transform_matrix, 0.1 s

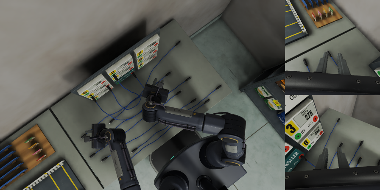R 556 -106 202, 43 -56 -70, -79 -61 0, 22. L 556 327 167, 41 58 -71, 81 -58 0, 22. Base. Camera 435 59 1260, 11 -6 -99, -60 -80 -2
right matrix: 0.425 -0.795 0.433 0.556 -0.560 -0.607 -0.564 -0.106 0.711 -0.002 -0.703 0.202; gripper: 0.022
left matrix: 0.414 0.814 0.407 0.556 0.575 -0.581 0.576 0.327 0.705 -0.004 -0.709 0.167; gripper: 0.022
base: 0.000 0.000 0.000

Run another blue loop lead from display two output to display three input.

right matrix: 0.329 -0.883 0.335 0.556 -0.622 -0.470 -0.627 -0.139 0.711 -0.002 -0.703 0.179
left matrix: 0.311 0.898 0.311 0.556 0.634 -0.439 0.636 0.343 0.708 -0.001 -0.706 0.155
